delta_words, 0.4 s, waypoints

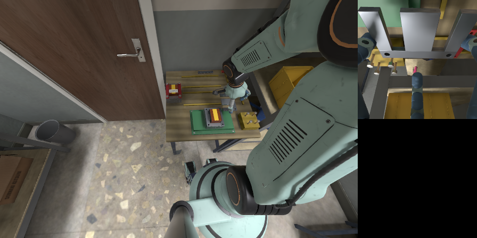R 299 533 358, 37 93 3, 42 -20 89, 95, tips 0 -67 146, 58 38 146, -27 15 144. Base. Camera 1492, 0 91 42, 100 0 0

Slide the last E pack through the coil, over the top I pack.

R down 9 near 66 tipaway 0 close 15t499521501i482473500m501500500 B500500500
